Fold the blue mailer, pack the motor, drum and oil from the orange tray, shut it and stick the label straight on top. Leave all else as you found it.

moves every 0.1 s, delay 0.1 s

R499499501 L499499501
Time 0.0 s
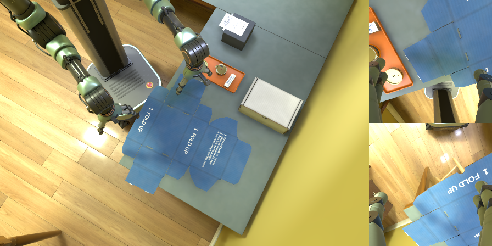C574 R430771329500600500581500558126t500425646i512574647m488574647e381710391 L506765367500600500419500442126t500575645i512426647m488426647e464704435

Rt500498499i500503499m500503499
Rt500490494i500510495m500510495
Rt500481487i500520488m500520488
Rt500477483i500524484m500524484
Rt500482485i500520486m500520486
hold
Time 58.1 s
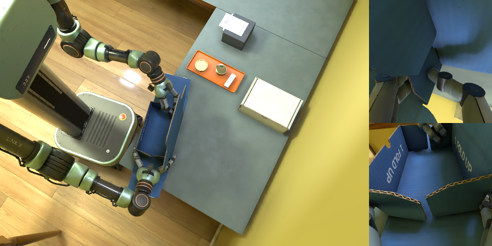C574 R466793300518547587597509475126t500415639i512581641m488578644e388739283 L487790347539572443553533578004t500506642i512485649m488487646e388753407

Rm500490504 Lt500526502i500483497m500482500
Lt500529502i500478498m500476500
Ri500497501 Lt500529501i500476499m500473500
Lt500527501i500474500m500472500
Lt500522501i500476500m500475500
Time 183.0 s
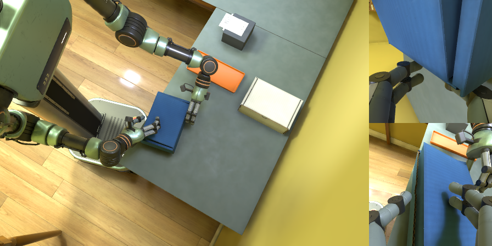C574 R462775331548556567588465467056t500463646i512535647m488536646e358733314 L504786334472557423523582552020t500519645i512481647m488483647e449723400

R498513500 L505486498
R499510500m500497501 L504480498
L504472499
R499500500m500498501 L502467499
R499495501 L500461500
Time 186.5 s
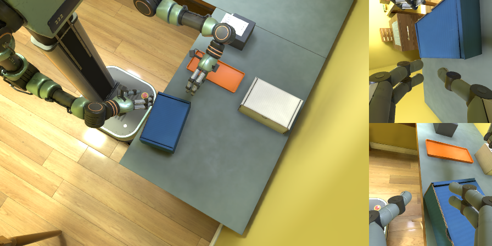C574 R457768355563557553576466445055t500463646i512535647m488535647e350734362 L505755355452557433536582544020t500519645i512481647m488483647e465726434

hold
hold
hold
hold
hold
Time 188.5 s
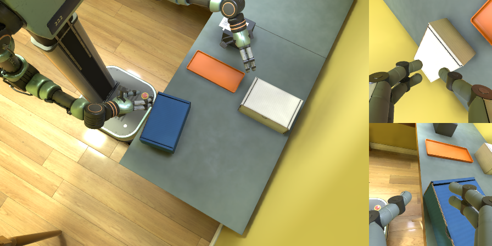C574 R456769354563557553576466445055t500463646i512535647m488535647e350734362 L566752382543563436500571570023t500521645i512480646m488480647e470726456

L536483538495479488500
L535481541494479487500
L532480542493481486500
L530478544491482485500
L524478546490484484500
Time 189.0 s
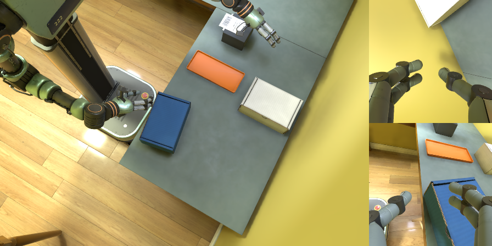C574 R456769354563556553576466445055t500463646i512535647m488535647e350734362 L586741404577541451494581559023t500521645i512480646m488480647e470726468

L519477546489486483500
L511481544488491483500
L504485540489495483500
L500489534490497485500
L496495520493500491500
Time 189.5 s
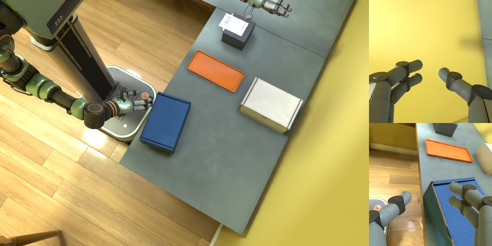C574 R456769354563557553576466445055t500463646i512535647m488535647e350734362 L593732425590510459509590543023t500521645i512480646m488480647e467724480

L494499512496501495500
L495500510497501496500
L495500509497501497500
L494501507498503498500
L494502507498503497500
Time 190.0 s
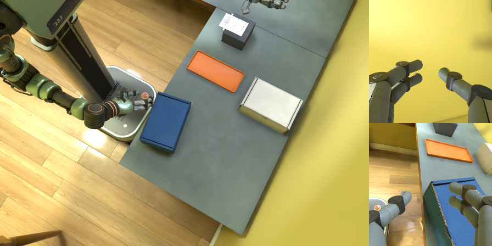C574 R456769354563557553576466445055t500463646i512535647m488535647e350734362 L590732432590499457518592535023t500521645i512480646m488480647e464723487

L494502508497503497500
L494501508497503497500
L493501508497502497500
L484509514496506498500
L471522522494512499500
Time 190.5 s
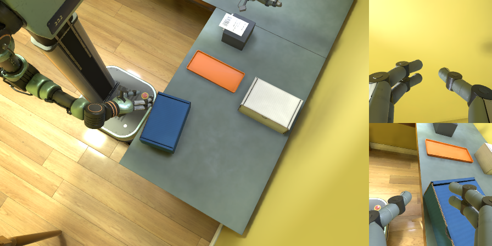C574 R456769354563557553576466445055t500463646i512535647m488535647e350734362 L586734438586492450525593527023t500521645i512480646m488480647e462721492

L461531527494516502500
L459534526495516505500
L458534524496516507500
L459533522497515509500
L459532522498513511500
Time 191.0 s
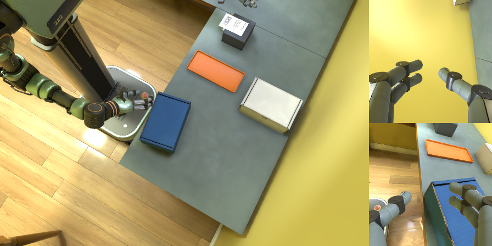C574 R456769354563557553576466445055t500463646i512535647m488535647e350734362 L565753452569495428520597512023t500521645i512480646m488480647e455717503

L459531523498512512500
L456530525498512513500
L456528526498511514500
L455527527499510515500
L457524526499509515500
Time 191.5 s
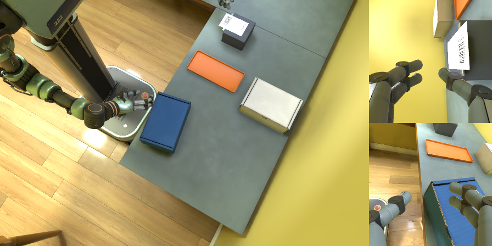C574 R456769354563557553576466445055t500463646i512535647m488535647e350734362 L544769464554507416499600507023t500521645i512480646m488480647e451714508

L471521512500506511500
L496517488500503505500
L508510480
L506503488
L501500497
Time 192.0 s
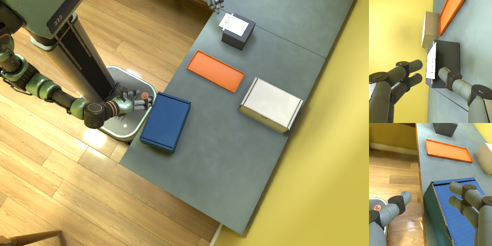C574 R456769354563557553576466445055t500463646i512535647m488535647e350734362 L537778464546513412486599508024t500521645i512480646m488480647e452717505

hold
hold
hold
hold
L499498499
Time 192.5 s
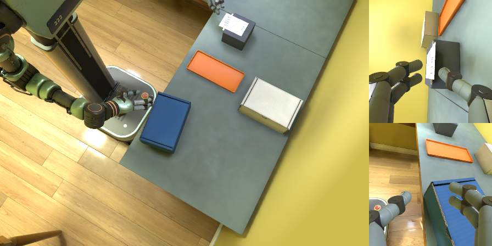C574 R456769354563557553576466445055t500463646i512535647m488535647e350734362 L537778464546513412486599508024t500521645i512480646m488480647e452717505

L499498499
hold
hold
L504505491498500497500
L509510482497500494500
L512507476498500495500
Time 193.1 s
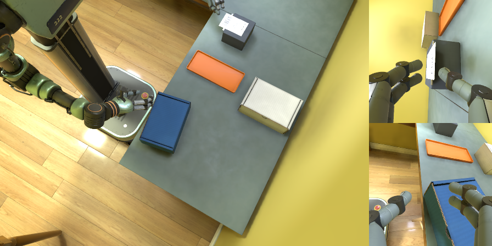C574 R456769354563557553576466445055t500463646i512535647m488535647e350734362 L538780462547510412489599506024t500521645i512480646m488480647e455720499

L513503476
L509500482
L504499489
L501498495
hold
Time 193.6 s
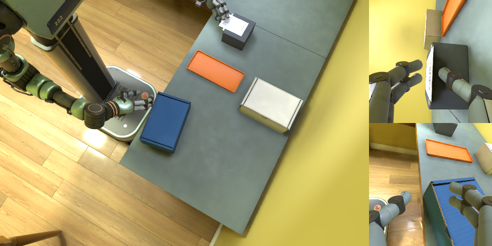C574 R456769354563557553576466445055t500463646i512535647m488535647e350734362 L543782452547507412492600504024t500521645i512480646m488480647e458722493

hold
L499499500
R502499499501500500500t500504500i500496500m500496500 Lt500496500i500504500m500504500
R517499493505500502500t500512500i500488500m500488500 Lt500495500m500505500
R533499488510499505500t500512500i500488500m500488500 Lt500495500i500504500m500505500
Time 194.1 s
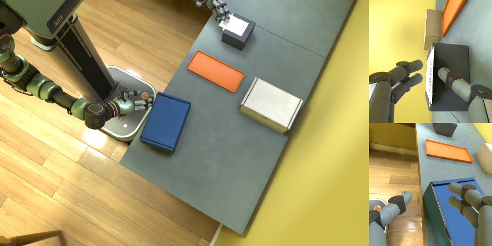C574 R459769353563556555577468444048t500467646i512531647m488532647e354735360 L543781452547508412492600505018t500518645i512483646m488483647e458722493

R541499485512499507500t500512500i500488500m500487500 Lt500495500i500504500m500505500
R543499484512499507500t500513500i500488500m500487500 Lt500495500i500504500m500505500
R541498485512499506500m500491500 Lt500495500i500504500m500505500
R541498485512499506500t500504499i500496499m500496499 Lt500495500i500504500m500505500
R540498485511499506500t500503500i500497500m500496500 L498495501t500495500i500504500m500505500
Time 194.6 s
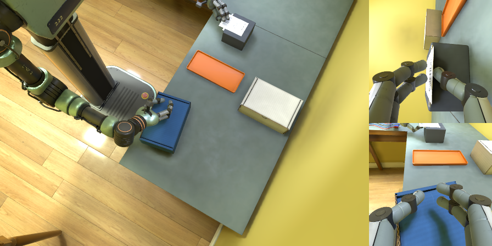C574 R480768346556549567580489442016t500483646i512516647m488516647e376737348 L543782452547508412492600505006t500511645i512487646m488489647e458722493

R541498485511499506500t500503499i500498499m500497499 L498492501t500495500i500505500m500505500
R537499486511500506500t500506498i500496499m500495499 L497489501500500501500t500496500i500505500m500505500
R534500487510500505500t500501500i500499500m500499500 L496487501501500502500i500502500
R524500491507500503500t500502499i500498499m500498499 L496482501503500505500t500496498i500502499m500502499
R509499496t500499502i500499501m500500501 L496475501505500510500t500493496i500503498m500505497
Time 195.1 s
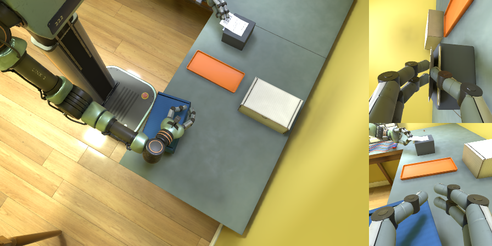C574 R502768338550539578582510443009t500487645i512513646m488512646e406725332 L543776453547512412488599507000t500508646i512491647m488494648e453719502

R500499499t500501500i500499500m500499500 L497468501507500512500t500491495i500506497m500507496
Rt500504499i500497499m500496499 L500464499507500512500
Rt500499500i500499500m500501500 L501467487504498506500m500507497
R499500499500500501500t500499501i500500501m500501501 L495479468500493495500i500506498
R499500499i500501501m500502501 L489488457498487487500
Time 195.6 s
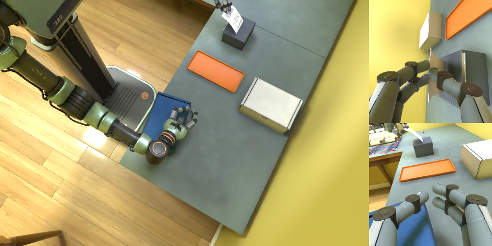C574 R502768338550539578581511443007t500488645i512512646m488511646e407725331 L542761447549525416476596515000t500506645i512492646m488494647e449705518

L485491458499483487500
L484494466502483492500
L486500476504486498500
L488503482505488501500
L487505481505490503500
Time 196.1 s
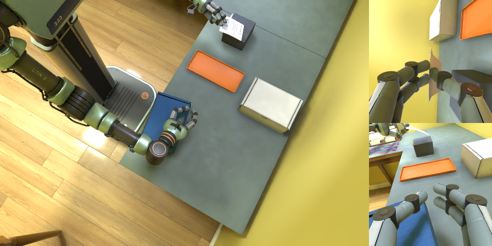C574 R502768338549539578581511443008t500487646i512512647m488512647e407725331 L535760431572521434483598513000t500506645i512492646m488494647e433716511

L481509475507492507500
L476511469508494510500
L472511464507498512500
L472509462505503513500
R499499500 L473505461502507512500
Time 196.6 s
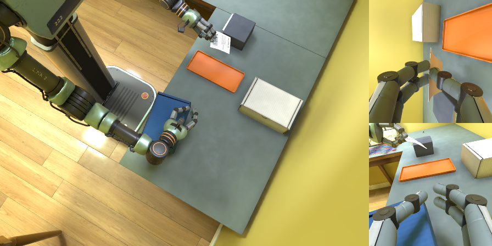C574 R502768337549539578581511443008t500487646i512512647m488512647e407725331 L523767414571542444465591523000t500506645i512492646m488494647e417728493

L474502459500509510500
L476498458499511508500
L477494458498512507500
L478490459496513505500
L479488460495513504500
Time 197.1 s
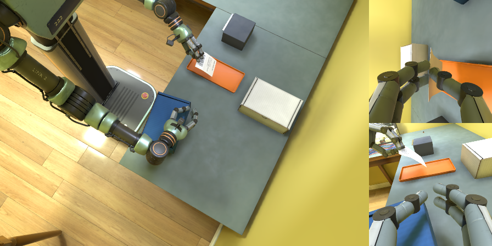C574 R502768337549539578581511443008t500487646i512512647m488512647e407725331 L510766393554549432457586528000t500506645i512492646m488494647e411732476

L480484460494513503500
L480481461493514502500
L481478461492514500500
L483480466493512500500
L490488482496507500500
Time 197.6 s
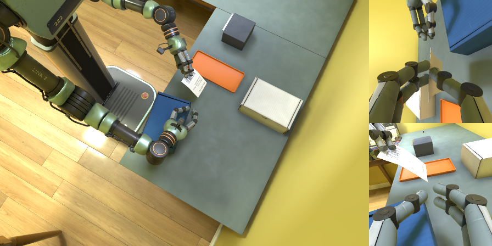C574 R502768337549539578581511443008t500487646i512512647m488512647e407725331 L498755370532541415461588527000t500506645i512492646m488494647e408734456

hold
hold
hold
hold
hold
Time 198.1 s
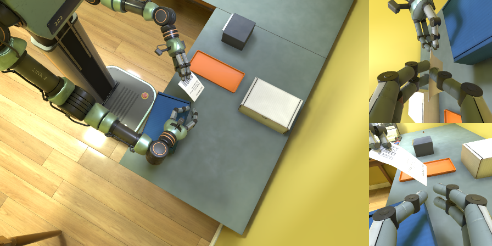C574 R502768338549539578581511443008t500487646i512512647m488512647e407725331 L497754369530540413462588527000t500506645i512492646m488494647e408734455

L500500501t500492497i500507497
hold
hold
hold
B499496502
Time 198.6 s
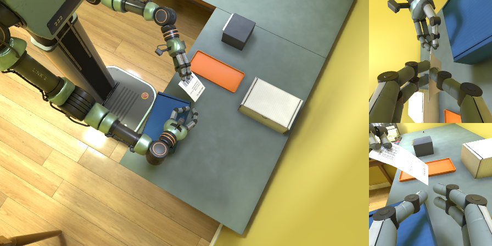C574 R502768337549539578581511443008t500487646i512512647m488512647e407725331 L497755369530540413462588527000t500506645i512492646m488494647e409734456

B497487507
B495475513
B493463519
L496499496 B491453524
B489446529
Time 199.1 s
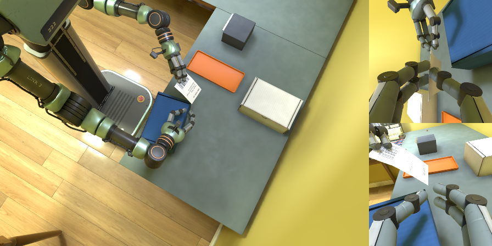C574 R498768334546539580584511447008t500487646i512512647m488512647e403725325 L492755365534540415460588525000t500506645i512492646m488494647e401734449

B489441531
B488437534
B488435535
B489437534
B489441531
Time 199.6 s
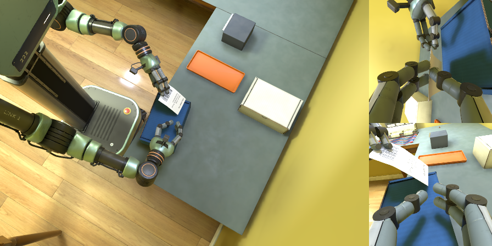C574 R484768321535539585590511458008t500487646i512512647m488512647e391725297 L474755350545540420458588520000t500506645i512492646m488494647e371734420

B490446528
B491454525
B493465519
B495475514
B498487507
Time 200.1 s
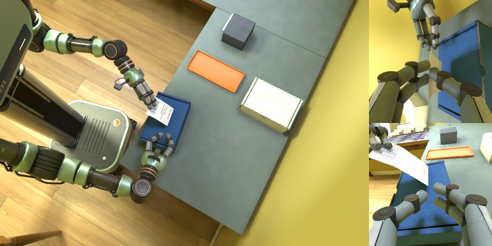C574 R476768311528538588593511466008t500487646i512512647m488512647e386725281 L464755339552540425456588517000t500506645i512492646m488494647e356734401

hold
hold
hold
hold
hold
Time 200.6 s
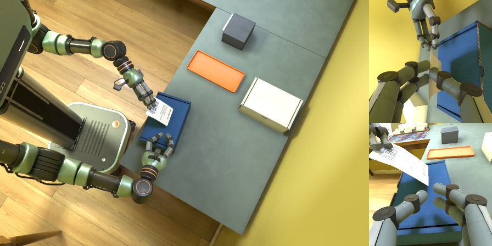C574 R477768311527539588594511466008t500487646i512512647m488512647e386725280 L464755340552540425456588516000t500506645i512492646m488494647e355734400

hold
hold
hold
hold
R500500504 L499516498
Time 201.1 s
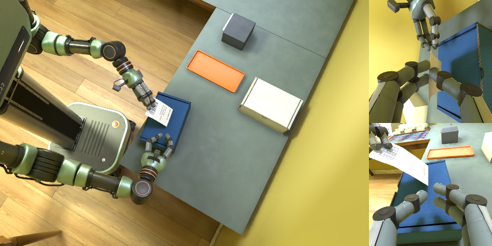C574 R476768311527539588594511466008t500487646i512512647m488512647e386725280 L464755340552540425456588516000t500506645i512492646m488494647e355734400

R501501507 L500532495500499500500
R502501509 L502531496500499502500
R502501509 L505520497501500504500
R502501509 L507514498502500506500
R503501509 L507511498503500508500
